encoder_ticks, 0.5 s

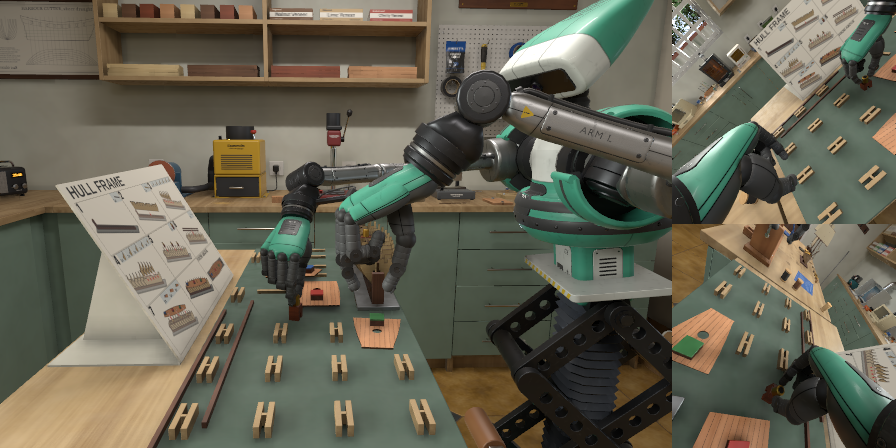R joints 91 -16 -81 30 101 -60 -42, 574 203 53, 1 0 -100, 16 99 0, 8, tips 15 31 124, 15 63 126, 6 44 74, -10 40 66, -21 39 60. L joints 122 101 -98 110 88 -70 6, 440 470 172, 0 -1 -100, -100 6 0, 13, tips 15 -27 124, 15 -67 126, 7 -43 74, -10 -40 66, -22 -40 59. Torso joints 246. Base. Camera 442 970 335, 8 -98 -19, -100 -8 1
3078,1869,1121,2387,3198,1365,1568,8,15,31,124,15,63,126,6,44,74,-10,40,66,-21,39,60,3438,3198,934,3298,3045,1247,2119,13,15,-27,124,15,-67,126,7,-43,74,-10,-40,66,-22,-40,59,246,0,0,2048

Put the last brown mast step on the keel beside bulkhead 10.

3078,1869,1121,2386,3198,1365,1568,0,16,38,123,17,53,123,6,44,73,-10,40,65,-21,40,59,3438,3198,934,3298,3045,1247,2119,12,15,-27,124,15,-66,126,6,-43,74,-10,-40,66,-21,-39,59,246,0,0,2048
